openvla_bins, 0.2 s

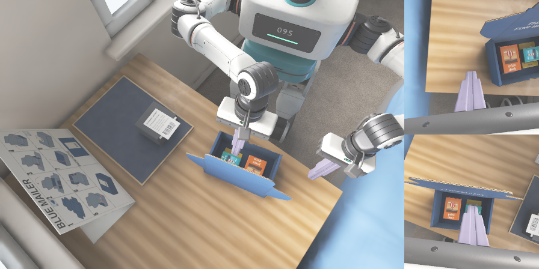R 95 42 707, -5 56 83, -91 -36 19, 0. L 333 119 766, -21 49 85, -89 -46 4, 0. Base. Camera 932, -5 -36 -93

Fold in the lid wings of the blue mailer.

124 131 93 116 122 131 0 128 128 128 128 128 128 0 128 128 128
